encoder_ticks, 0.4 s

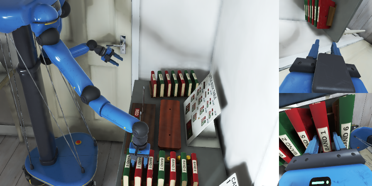R joints 43 46 43 0 -89 -124, 520 -624 111, 0 0 -100, -99 15 0, 48. L joints 4 -29 140 4 -57 -94, 430 228 219, 81 0 -58, -58 -1 -81, 42. Torso joints 681. Base. Camera 440 -1606 1209, 6 82 -57, 100 -6 2
2535,2566,2541,2047,1035,638,48,2093,1723,3638,2089,1403,979,42,681,0,0,2048

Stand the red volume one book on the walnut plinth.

2535,2566,2540,2047,1035,638,8,2093,1723,3637,2089,1403,979,42,681,0,0,2048
